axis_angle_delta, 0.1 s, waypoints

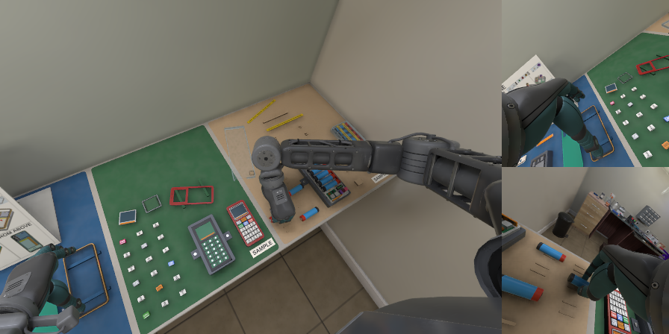R 293 -168 844, -5 1 -100, -99 11 5, 4, tips 15 33 125, 16 61 125, 7 44 65, -10 41 57. L 368 313 980, 0 1 -100, -100 0 0, 96, tips 15 12 123, 21 -106 124, 4 -106 125, -13 -107 122. Base. Camera 184 50 1499, 39 -30 -87, -51 -86 7

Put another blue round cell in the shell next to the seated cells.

right position: 0.1 -0.2 1.1; rotation: -0.01 -0.11 -0.99 6.4; gripper: 0.0; thumb: 0.2 1.8 -0.6; index: 0.2 -1.7 -0.6; middle: 0.0 0.0 -0.1
left position: 0.0 -0.1 0.0; rotation: -0.96 0.28 0.08 0.4
base: 0.0 0.0 0.0
